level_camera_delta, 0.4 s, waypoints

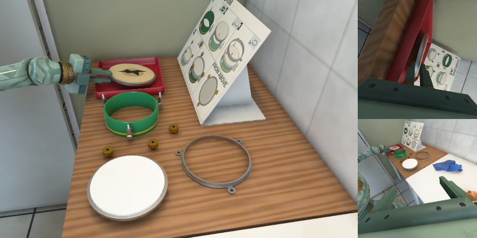R -210 228 -40, 36 47 81, 93 -11 -35, 110. L -232 459 809, 75 37 54, 31 -93 21, 13. Base. Camera 504, 0 62 79, 100 0 0

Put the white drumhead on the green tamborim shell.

R500500500 L484441477501510497500 B500500500
